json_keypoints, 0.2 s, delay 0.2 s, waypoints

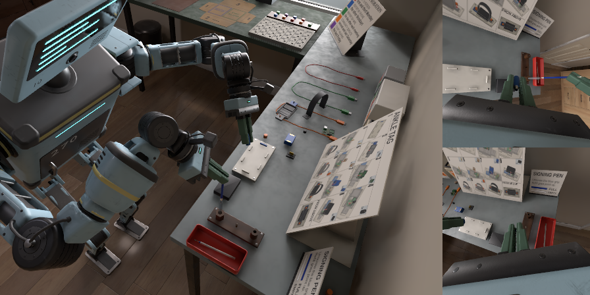R 603 61 221, 61 33 -72, 47 -88 0, 4. L 583 232 194, 50 -43 -75, -15 -90 41, 13. Camera 798 -313 806, -32 58 -75, 85 53 5
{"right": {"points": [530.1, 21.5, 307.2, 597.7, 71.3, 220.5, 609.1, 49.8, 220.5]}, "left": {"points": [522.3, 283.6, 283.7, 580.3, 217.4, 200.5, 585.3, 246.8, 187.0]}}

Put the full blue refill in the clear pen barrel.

{"right": {"points": [528.8, 23.7, 300.8, 597.7, 71.5, 214.3, 607.0, 53.8, 214.3]}, "left": {"points": [522.1, 283.6, 283.6, 580.6, 219.4, 199.6, 584.9, 244.8, 187.9]}}
